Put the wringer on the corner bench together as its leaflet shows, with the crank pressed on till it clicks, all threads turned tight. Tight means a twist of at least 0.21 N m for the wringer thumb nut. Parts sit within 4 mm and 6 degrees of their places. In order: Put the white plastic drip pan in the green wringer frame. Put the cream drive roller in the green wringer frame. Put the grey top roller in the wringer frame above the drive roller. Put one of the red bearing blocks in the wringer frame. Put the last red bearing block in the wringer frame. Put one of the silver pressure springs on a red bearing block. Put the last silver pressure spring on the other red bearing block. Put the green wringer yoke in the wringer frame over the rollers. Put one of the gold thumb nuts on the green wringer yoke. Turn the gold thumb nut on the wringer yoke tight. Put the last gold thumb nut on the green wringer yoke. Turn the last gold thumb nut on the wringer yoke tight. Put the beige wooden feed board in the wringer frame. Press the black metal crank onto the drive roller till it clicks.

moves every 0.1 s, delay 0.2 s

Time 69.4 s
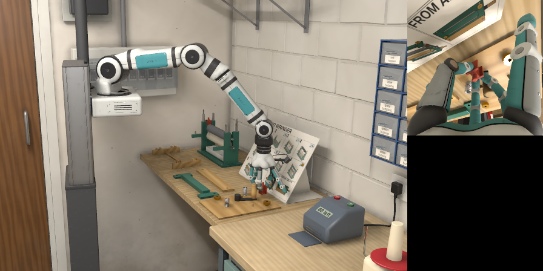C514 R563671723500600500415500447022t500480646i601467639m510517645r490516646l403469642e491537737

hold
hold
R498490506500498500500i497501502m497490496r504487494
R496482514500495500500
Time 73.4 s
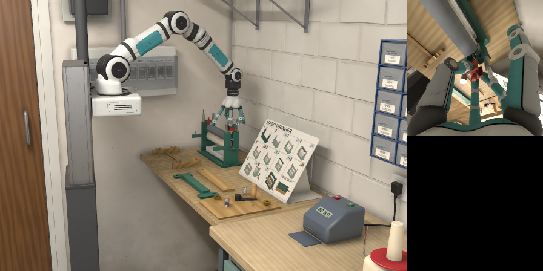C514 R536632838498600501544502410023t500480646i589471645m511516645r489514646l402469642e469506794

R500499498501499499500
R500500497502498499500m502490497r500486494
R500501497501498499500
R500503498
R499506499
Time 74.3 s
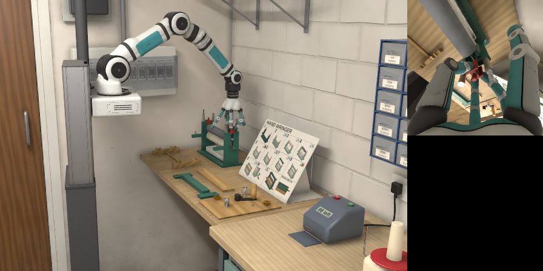C514 R537635837499600502546502411023t500480646i589471645m511516646r489514646l402469642e470507794

R499508499
R499506499
R499504499
Rm503490497r499486495
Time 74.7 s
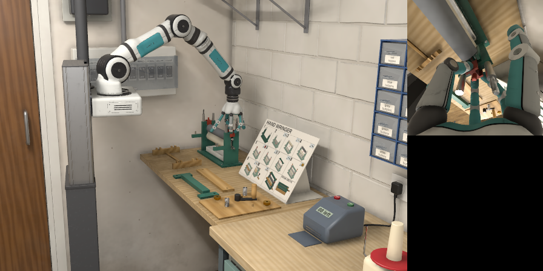C514 R537639837499600502546502411023t500480646i589471645m511516646r489514646l402469642e471510794

hold
R499499498
hold
Rt500513493m502493497r500490495l499499499
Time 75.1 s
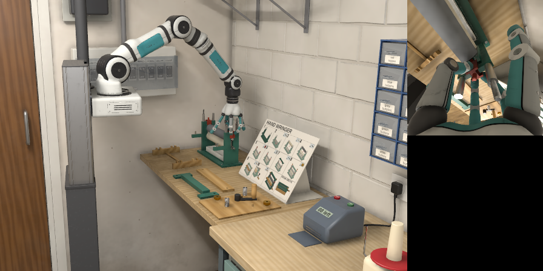C514 R537641837500600502546502411023t500480646i589471645m511516646r488514646l402469642e471511795

Rt500505498m501498499r500496499l499500500
Rt500499500m500501500r500501500
Rm501501500r499501500
hold
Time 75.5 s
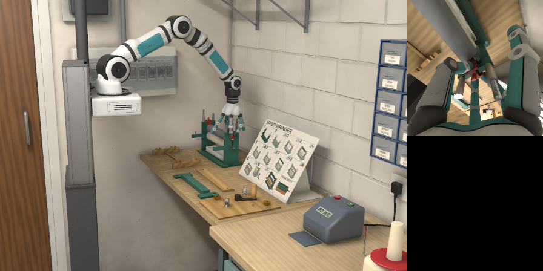C514 R537641837500600502546502411024t500479647i589471645m511516645r489515646l403469642e471510795

Rt500500499m502501500r498501500l501500501
Rt500498499m503502500r497502500l500500501
Rt500495500i508497496m504505501r495506500l495498497
Rt500494500i513495492r497505500l492497494
Rt500497500i516494489m502503501l489496491
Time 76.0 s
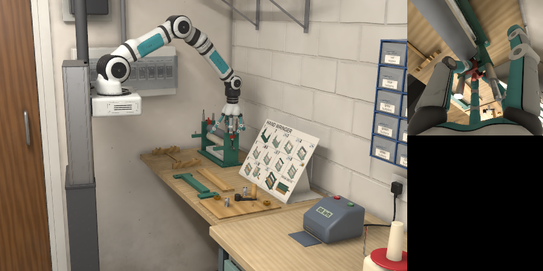C514 R537641837499600502546502411029t500476646i589471645m513518646r487517646l402469641e471511795

R499497499i515495489l491497492
R499489499t500501500i511497492l493498494
R499479498t500501500i508498493m499499500r501499500l494498494
R499468494500499500500t500502500m500499500r501500500
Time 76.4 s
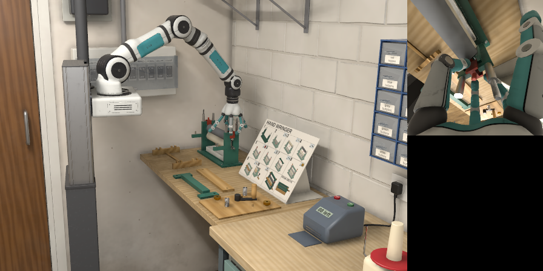C514 R536640837499600502546502411038t500472646i607465634m516522647r484521647l393466635e471510795

R500462488500496500500t500504499i501500499m498497499r503497499l497499497
R502466474500492500500t500501500i502499499m499499500r501499500l496499496
R503475460500488500500t500501500
R503488451500486500500t500506498i497501503m497495498r503496498l498499498
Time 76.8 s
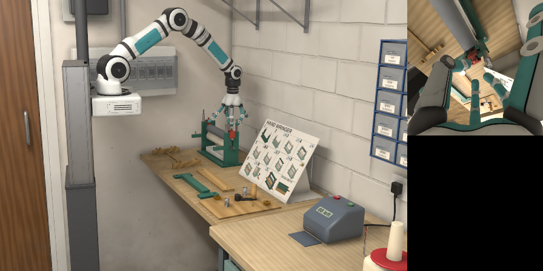C514 R537626833500600502550502414034t500475646i612464629m515520646r486520646l391465633e468502791

R503498448499484500500t500500501i499500500m500499500r500499500l496498496
R503504448499484500500t500502499i501500499m499498499r501498499
R503506448500484500500t500498501i504499496m501502501r499501501
R503509448500484500500i504499496l496499496
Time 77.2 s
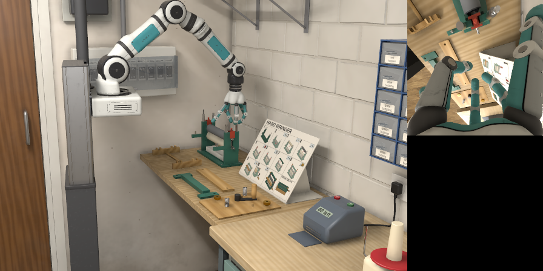C514 R539622812500600502569502427029t500477646i610464632m513518646r487518646l391464632e466495781

R503510448499484500500l497499497
R503513449499483499500
R503515450499483499500
R503517451499484500500
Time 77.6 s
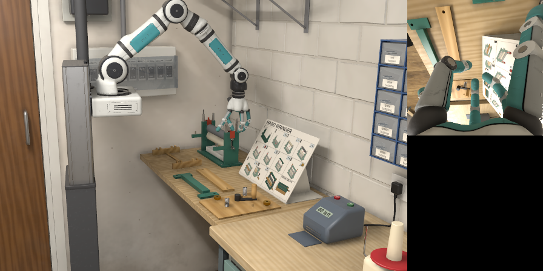C514 R541627789499600502585502447031t500476646i610464632m514519646r486519646l389464631e469494771

R503519451499484500500
R503521452500484499500
R503523453500484499500
R503524454499484500500
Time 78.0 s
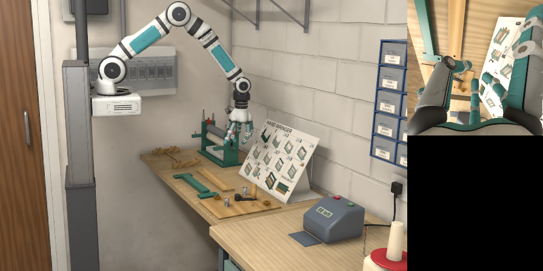C514 R542635768499600501595501470031t500476646i610464632m514519646r486519646l389464631e473497761

R502525455499484500500
R502527456499485499500
R502529458499486499500
R502530463500487500500
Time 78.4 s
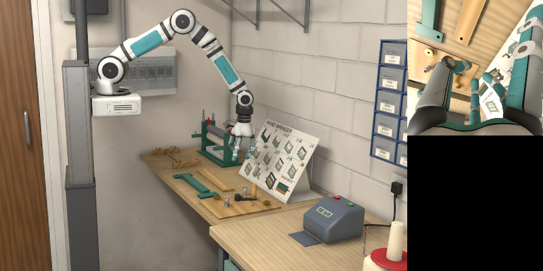C514 R544647747499600501600501494031t500476646i610464632m514519646r486519646l389464631e479504751

R501530469500489499500
R500528478499492499500
R500524486499495500500
R500519493499497499500
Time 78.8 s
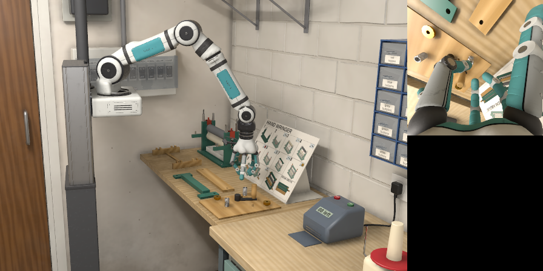C514 R545661732500600501599500513031t500476646i610464632m514519646r486519646l389464631e484515742

R499515497
R499508499500500500500
hold
hold
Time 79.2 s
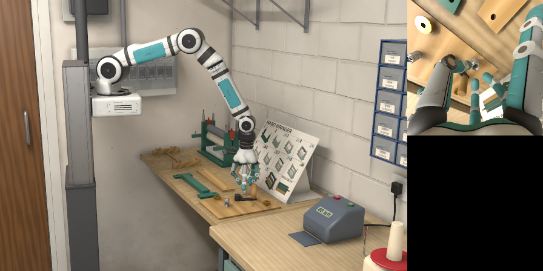C514 R546669729500600500599500517031t500476646i610464632m514519646r486519646l389464631e487522739

hold
hold
hold
R499499501
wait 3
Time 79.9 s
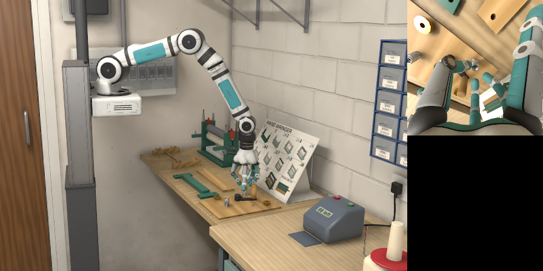C514 R546669729500600500599500517031t500476646i610464632m514519646r486519646l389464631e488523739

R499507500
R498515500
R499516500
R499512500
R499506500
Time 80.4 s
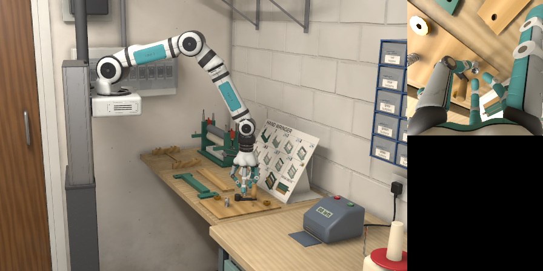C514 R545673729499600500599501517031t500476646i610464632m514519646r486519646l389464631e489526739

hold
hold
Rt500501500i503499497m499499500r501499500l499500499
Rt500504500m498496500r503497500
hold
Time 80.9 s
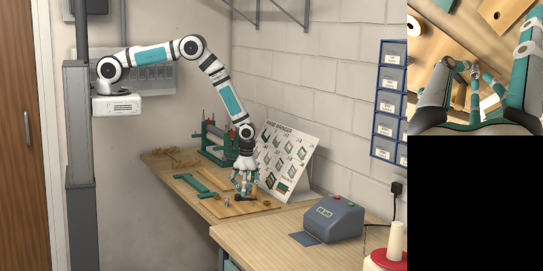C514 R546676729500600500599500517031t500476646i610464632m514519646r486519646l389464631e489529739

Rt500504500m497496500r503496500
Rt500504500m497496500r502496500
Rt500504500m497496500r502496500l497499497
Rt500504500m497496500r503496500
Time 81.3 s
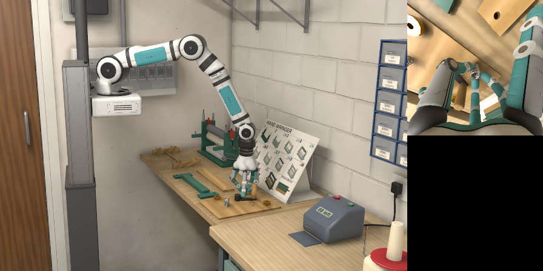C514 R546676729500600500599500517022t500481646i610464632m512516647r489515646l390464632e489529739

Rt500504500m497496500r503496500
Rt500501500m499499500r501499500
Rt500504497i502499498m497497497r503496497l499500498
Rt500508495i499500501m495494495r505493495l501500501
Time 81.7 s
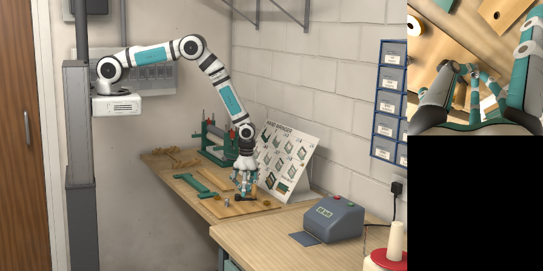C514 R546676729500600500599500517016t500484647i610464631m509512647r491513648l389464631e489529739

Rt500511494i495501504m494492494r506491494l505502504
R499498500i493502506l506502505
R499493500i493502506r506493495l506502505
R499487500i494502505l506502505
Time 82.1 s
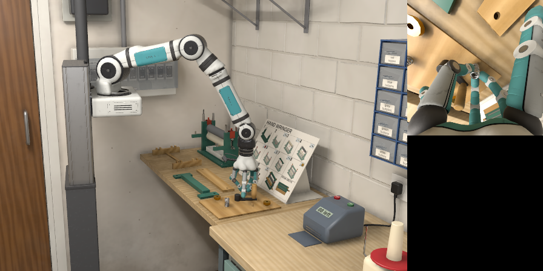C514 R545676729500600500599500517014t500485646i608465634m509511646r491512647l393465635e489529739

R499485500
R499486500t500508496i497501502m495495497r505494496
R499491500t500506496m496496497r504495496
hold
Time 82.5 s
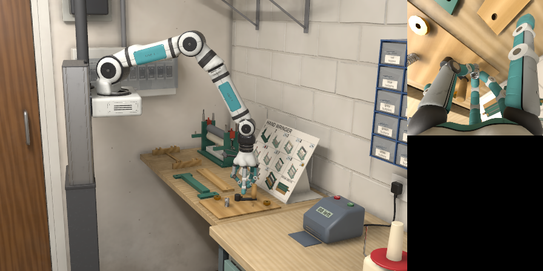C514 R545671729500600500599500517014t500485646i601467639m509511646r491512646l399467639e488525739

hold
Rt500507497r503495497
R499497500
R499488500
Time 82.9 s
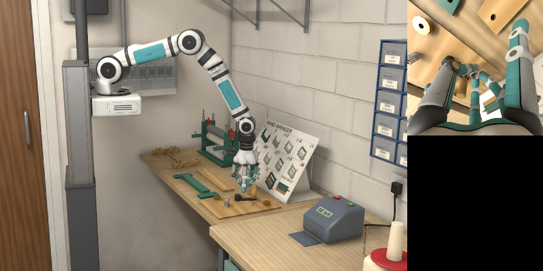C514 R545670729500600500599500517014t500484646i597468642m509512646r491512646l400468640e488524739

R499478500
R499467501
R498458503
R497452509500499500500
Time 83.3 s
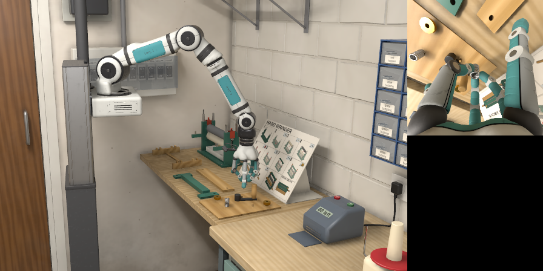C514 R545663729500600500599500517014t500484646i597468642m509512646r491512646l400468640e486520739

R496450516t500508496m496495497r505494497
R494454526500498501500t500509495m495494496r505493496
R491461535500498501500t500510494m494493495r506492495
R490470542500497501500
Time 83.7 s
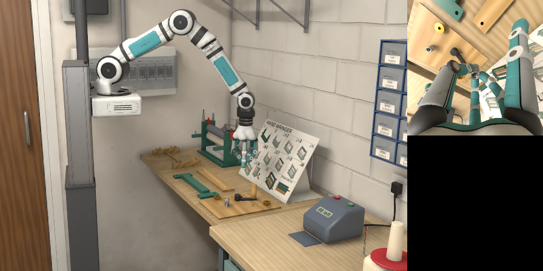C514 R544642735500600500598500518014t500485646i597468642m509512646r491512646l400468640e479505743

R489477547500497500500t500509495
R488483550501497500500
R488485551501497500500t500508496m495494496r505493495
R489486550500497501500t500509495m495493496r506492495
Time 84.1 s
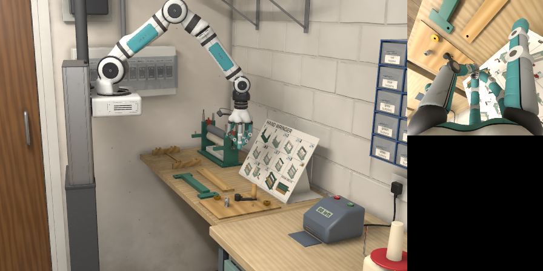C514 R540630754500600499598500522014t500485646i597468642m509512646r491512646l400468640e471494753

R488487550500496501500
R488488550501495500500
R489487551501494500500m494493495
R488487551501493500500
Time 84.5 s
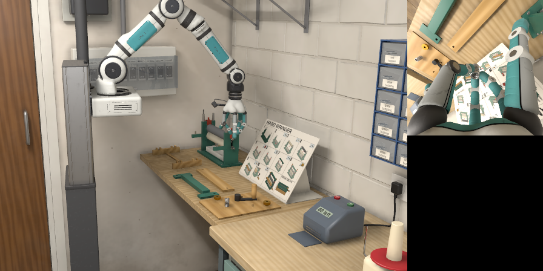C514 R535625777499600499596501528014t500485646i597468642m509512646r491512646l400468640e466489763

R488488550501491500500
R488488550501489500500
R489489550501488500500t500506497m496496497r504495497
R489489550500486500500
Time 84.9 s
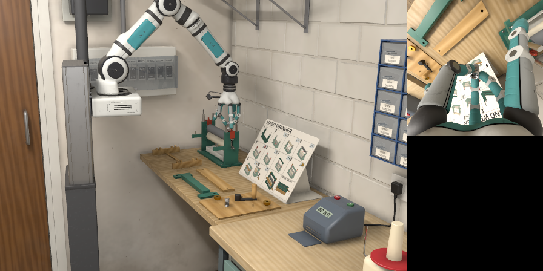C514 R530619800500600500592500540014t500485646i597468642m509512646r491512646l400468640e461487773

R488490550500484500500
R488490550501483500500
R489490548501482500500
R490491545501482500500
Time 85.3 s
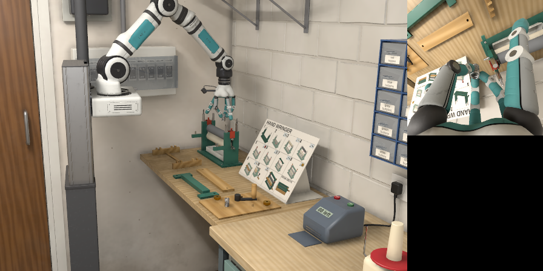C514 R525615824500600499581500559014t500485646i597468642m509512646r491512646l400468640e457487783

R490492542501482500500
R490493539500482500500
R491493537500481500500
R492494536501481500500
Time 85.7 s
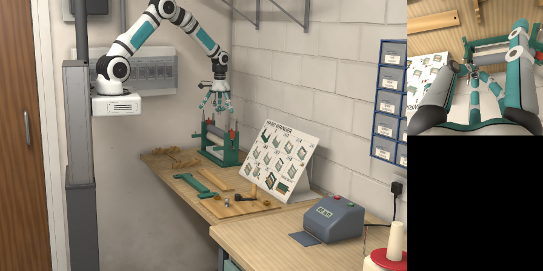C514 R520612844500600499561500579014t500485646i597468642m509512646r491512646l400468640e455490791

R492494534501482500500
R491495533500482500500
R492494533500481500500
R492494532501482500500
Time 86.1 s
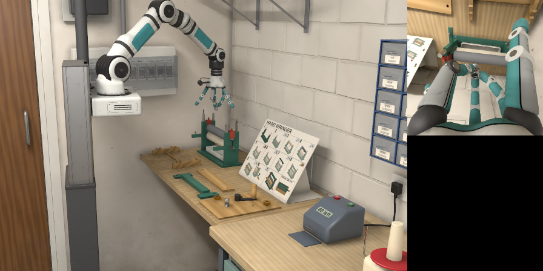C514 R517609861500600499536501593014t500485646i597468642m509512646r491512646l400468640e453494799

R492494532501482500500t500507496m495495497r505494496
R492495533500481500500t500508496r505493496
R492495533500482500500
R492494532501482500500m494494496
